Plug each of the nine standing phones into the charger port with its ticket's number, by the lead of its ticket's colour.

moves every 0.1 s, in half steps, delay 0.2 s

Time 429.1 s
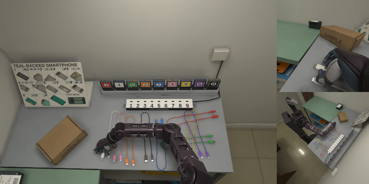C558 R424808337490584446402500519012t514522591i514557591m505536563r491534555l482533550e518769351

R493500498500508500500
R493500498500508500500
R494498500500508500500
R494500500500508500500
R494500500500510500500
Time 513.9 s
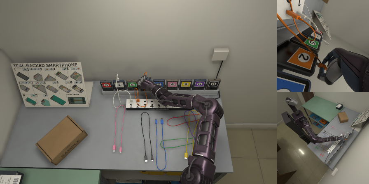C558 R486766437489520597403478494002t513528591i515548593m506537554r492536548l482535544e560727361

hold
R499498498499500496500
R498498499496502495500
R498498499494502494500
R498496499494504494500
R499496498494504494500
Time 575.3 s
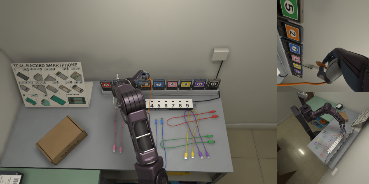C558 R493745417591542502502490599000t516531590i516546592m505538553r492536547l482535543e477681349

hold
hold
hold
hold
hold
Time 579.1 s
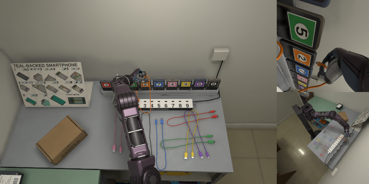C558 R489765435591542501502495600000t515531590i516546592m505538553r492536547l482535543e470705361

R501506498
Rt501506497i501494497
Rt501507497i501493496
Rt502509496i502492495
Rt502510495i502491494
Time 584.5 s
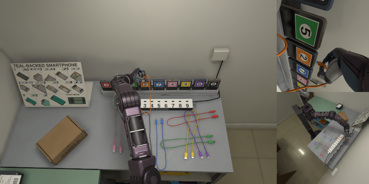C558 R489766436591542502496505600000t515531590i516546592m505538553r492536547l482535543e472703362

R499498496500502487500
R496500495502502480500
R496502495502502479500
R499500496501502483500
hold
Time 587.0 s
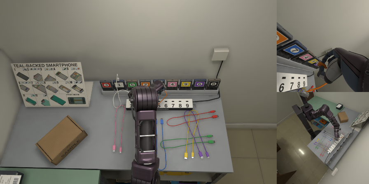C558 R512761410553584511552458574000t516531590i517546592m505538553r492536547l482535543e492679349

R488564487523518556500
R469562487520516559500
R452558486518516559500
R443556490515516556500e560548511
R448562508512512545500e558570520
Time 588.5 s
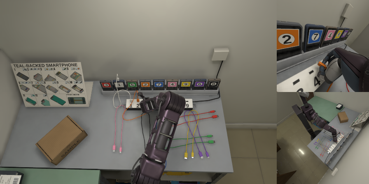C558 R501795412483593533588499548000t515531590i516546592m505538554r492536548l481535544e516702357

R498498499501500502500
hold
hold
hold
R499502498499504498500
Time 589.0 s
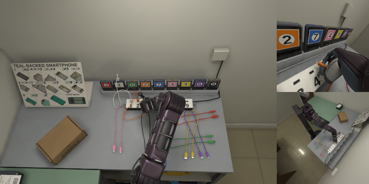C558 R501795413482593533588500548000t515531590i516546592m505538554r492536548l481535544e516702357

R499502498498508499500
R499504496496512499500
R499504496495514497500
R499506496495514497500
R499506496495516497500
R499504496498514499500
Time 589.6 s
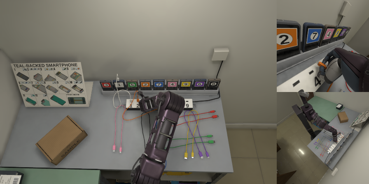C558 R501795412485594532591500541000t515531590i516546592m505538554r492536548l481535544e515703357

R498504494498514499500
R499504496495514497500
R499504496495516497500
R499504496495516497500
R498506494496514499500
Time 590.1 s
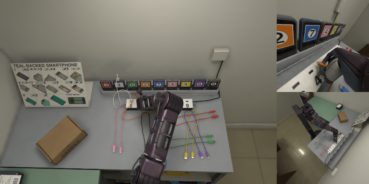C558 R501797412490595530595500530000t515531590i516546592m505538554r492536548l481535544e514706359

R498510494496512499500
R499512496498510499500
R499516498
R499516498
R499510498
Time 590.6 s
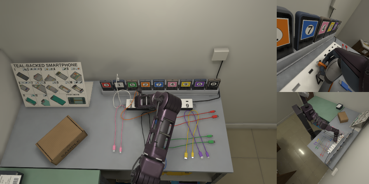C558 R501799411495596527598500519000t515531590i516546592m505538554r492536548l481535544e513709360

hold
Rt501505498
Rt501504498
hold
Rt500502499i500498499
Rt500501500i500500501
Rt500498500i500502500
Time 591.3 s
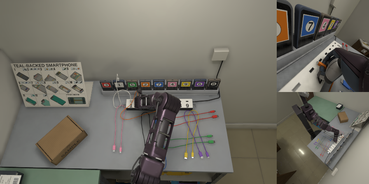C558 R501801411495596527598500518000t515531590i516546592m505538554r492536548l481535544e512711361

Rt500496500i500504500
Rt500490500i499512499m500499502r500500501l500500501
Rt499488500i498514499m500499505r500498503l500499503
Rt499488500i498512499m500500505r500498503
Rt499491500i499504500m500500505r500499502l501499504
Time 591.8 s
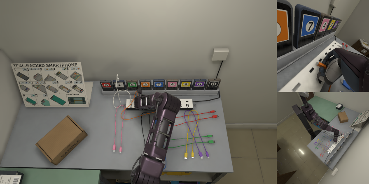C558 R501801411495596527598500518005t515526590i516551592m505537554r492536548l481535544e512711361

Rt499498500m500500505r500500505l501499504
R498500499t499504500i500496500m500500503r500500504
R495500497t500507499i501495499m500500498r500501500l500500499
R493498498r500500498
R493498498t500505499i500497499l501500498
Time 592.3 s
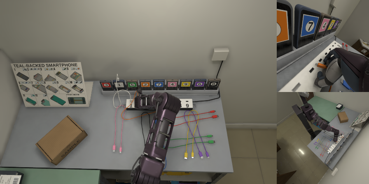C558 R501801411495596527598500518020t514516590i514560591m505537562r492534554l482533550e512711361

R491496497t500505499i500497499m500500497r500500498l501501498
Rt500505499i500496499r500500498
Rt500497502i499503502m500500504r500500502l500499502
Rr500500502l500499503
Rl500499503
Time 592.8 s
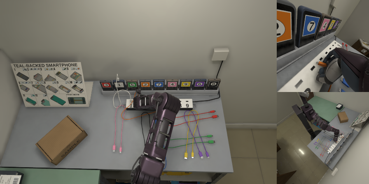C558 R500801411495596527598500518007t514525588i515554589m505537557r492534551l483534546e512711361

Rr500500502
R499496498
R499486498
R498474499500498500500
R498470499500492500500
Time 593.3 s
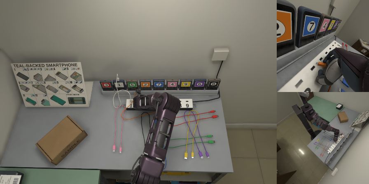C558 R500801411495596527598500518014t514521591i514558592m505537562r492534555l482533550e512711361

R499472496498486499500
R499476496498480499500
R499478496498478499500
R499480496498478499500
R499480496498480501500
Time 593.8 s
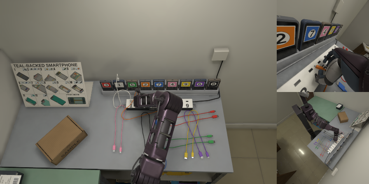C558 R500795410494596526597499526014t514521591i514558592m505537562r492534555l482533550e514706359

R497480497498480501500
R497480497498480499500
R498482499498482499500
R499486498499486498500
R499490498500492500500
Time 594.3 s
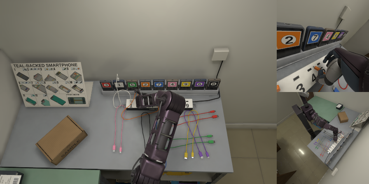C558 R499790410490597522590500544014t514521591i514558592m505537562r492534555l482533550e516700356

hold
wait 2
Rt500499501i500501502m500500501
Rt500495507i500508508m499501510
Rt500486513i502519513m499510527
Rt500476512i505526510m499533539
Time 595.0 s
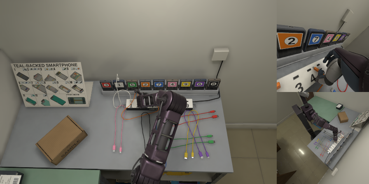C558 R499788410489597521587500549014t514521591i514558592m505537562r492534555l482533550e516698355

Rt500478506m501550531
Rt499484500i504510499m501543514
Ri502504499m501520502
Rt499495499m500508499
hold
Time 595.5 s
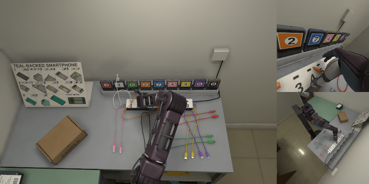C558 R499788410489597521587500549077t514494604i519587605m505582606r492534555l482533550e516698355

Rm500503500
hold
Rt500511501i500488501m500487500
Rm500488500
Rt500514501i500488500m500488500
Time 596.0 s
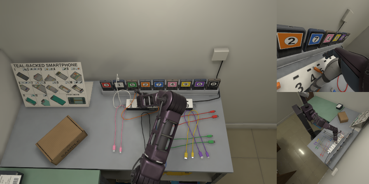C558 R499788410489597521587500549081t513490603i520589604m505589605r492534555l482533550e516698355

Rt500512500i500489500m500488500
Rt500512500i500488500m500488500
Rt500512500i500488500m500488500
Rt500511500i500488500m500488500
Rt500510500i500495500m500495500
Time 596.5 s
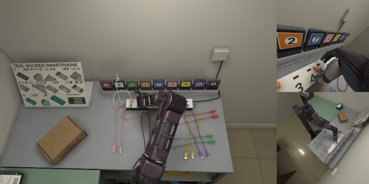C558 R499788410489597521587500549045t513510605i520567606m505568605r492534555l482533550e516698355

Rt500503500i500495500m500495500
Rt500504500m500497500
Rt500503499i500496499m500497499
Rt500501500i500499500m500499500
Rt500501500m500499500
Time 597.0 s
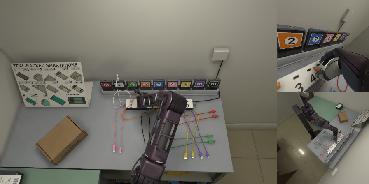C558 R499788410489597521587500549024t513521605i520557606m505558605r492534555l482533550e516698355

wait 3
R502514501498502499500t500501500i500499500m500499500
R507528502495504497500t500505499i500497499m500498499
R507536504495504497500t500503500i500497500m500497500
R505534503498504499500t500506498i500497499m500498499
R502528499t500499500i500501500m500501500
R499522498t500505499i500498500m500498500
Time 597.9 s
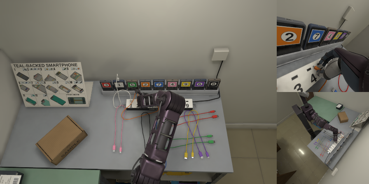C558 R500792410490598519588500547018t513525604i520555605m505555605r492534555l482533550e515701357

R499512498t501510498i499495499m500495499r500500498l500500498
Rt501514496i499492498m500493498
Rt499495501i500502500m500501501r500500501l500500501
Rt499490502i501504501m500504502
Rt499489502i501504501
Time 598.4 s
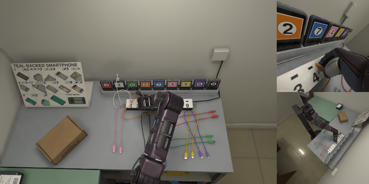C558 R501797411490598519589500546004t514534602i519550604m505551604r492534553l482533548e515704358

Rt500495501m500505502
Rt500504500i500496500m500498501
Rt500506500i500495500m500497501
Rt500506500i500495500
Rt500505500i500495500m500496500
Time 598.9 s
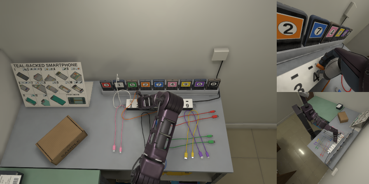C558 R501797411490598519589500546015t513524604i520554605m505551604r492534555l482533550e515704358

Rt500504500i500495500m500496500
Ri500494500m500496500
Rt500504499i499498499m500499500
Rt501513495i498495497m500496497r500500498l500500498
Rt502520491i498492496m499493496
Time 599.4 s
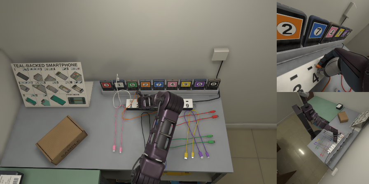C558 R501797411491598519589500546004t513530605i521547606m505547605r492534555l482533550e515704358

Rt503521491i498491496m499491496r500500497l501500498
Rt503519492i498490496m499491496l501501498
Rr499500498
Rr499500498l500500498
Rr500500498l500500498
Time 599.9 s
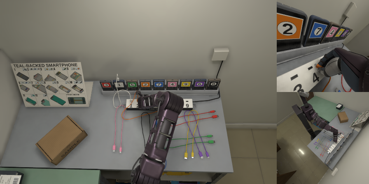C558 R501797411490598519589500546002t513533604i520547605m505547604r492534553l482533548e515704358

R497498497
R497492497r500500498l500500498
R498482499
R499474498t502513495i498492497m500494497r500501498l500501498
R499470498
R499468498
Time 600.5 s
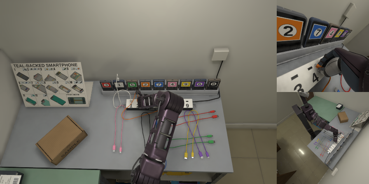C558 R501795411490598519589500546002t513532604i520547605m504547605r492534549l482533544e515703358

R498474499r500501499l500501499
hold
hold
hold
R498490494
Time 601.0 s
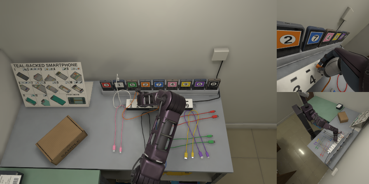C558 R501790411490598519589500546002t513532604i520547605m505547605r492535547l482535543e516699356

R499478490
R500462485
R499456482
R497458482
R498468486
hold
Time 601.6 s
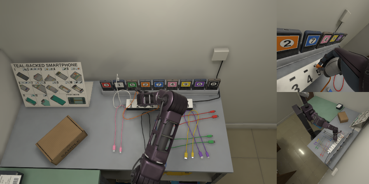C558 R501784408490598519589500546002t513532604i520547605m505547605r492535547l482535543e517695353

R499494496
hold
hold
R499498498 B500500504
B500500515
B500500531
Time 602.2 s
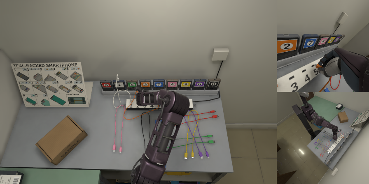C558 R501780407490598519589500546002t513532604i520547605m505547605r492535547l482535543e518692351

R496500499499500498500 B500500547
B500500559
B500501567
B500501572
R499498496 B500501572
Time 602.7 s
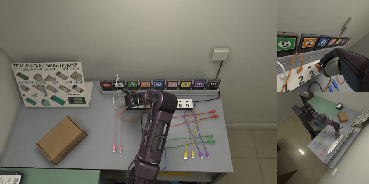C558 R481780407489598517582500557002t513532604i520547605m505547605r492535547l482535543e505692353

B500500567
B500500560
B500500547
B500500532
B500500515
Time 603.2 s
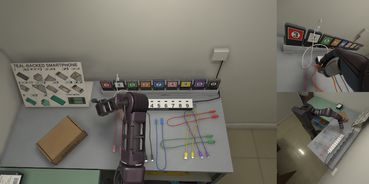C558 R441780398485598514566500575002t513532604i520547605m505547605r492535547l482535543e478692353

hold
hold
hold
hold
hold
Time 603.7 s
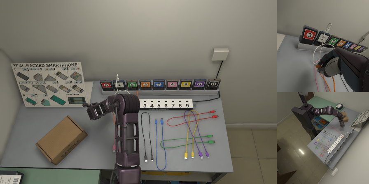C558 R433780395484598513562500579002t513532604i520547605m505547604r492535547l482535543e471692352

R507488502498498494500t501513495r499501500
R517474507496496487500
R533454513492492475500
R546436519488490468500
R558422526485486459500
R566418530483484451500
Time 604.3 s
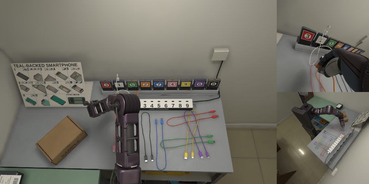C558 R436776397492599510559497580002t512532604i520546605m505547604r491536547l482535543e472689350

R570432531482484447500t502515495i498491497m500493497
R571448533481484445500t502517493i498490496m500492496e469480487
R571462533484484446500t502519492m500491496e462488491
R569464533484482446500e456494495
R570466531482482447500e458500498
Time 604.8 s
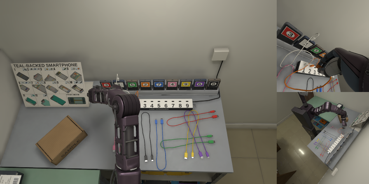C558 R453759404530595497546488588002t512532604i520546605m505547604r491536547l482535543e471682345

R572468530481482445500
R572470530482484447500
R572470530484484446500
R571472533484482446500
R564482539482482447500
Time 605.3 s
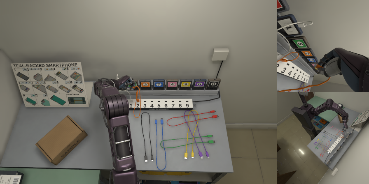C558 R472751412569572491527487595002t512532604i520546605m506547605r491536547l482535543e463681345

R546510561482482447500
R523540583485484450500
R507566584488488460500
R501574565492492473500
R501564537t503519492m499491495
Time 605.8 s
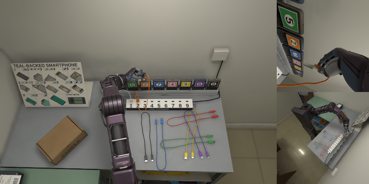C558 R486749425594534494508494600002t512532604i520546605m506547605r491536547l482535543e458693352

R501546516
R499524504502498499500t503516493i498492496m499492496
Rt503513495i498493497m499494497
hold
hold
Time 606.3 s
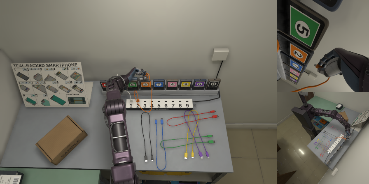C558 R487762435598522496504497600002t512532604i520546605m505547604r491536547l482535543e457713358

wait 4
R499498496
hold
hold
R490502495498496499500
R481508493497494497500
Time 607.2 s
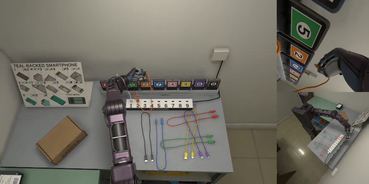C558 R487762435598522497504497600002t513532604i520547605m505547604r491536547l482535543e457714358

R484514495
R491518497499498498500t501513495
R497512497
hold
R501500496
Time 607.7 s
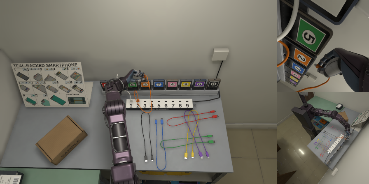C558 R484765435598520499501499600002t513532604i520546605m505547604r491536547l482535543e456715358

hold
hold
R499500498502500499500t502519492i498490496m500491496
R502500499504500499500t502521491i498489495m500490495
hold
R501500498
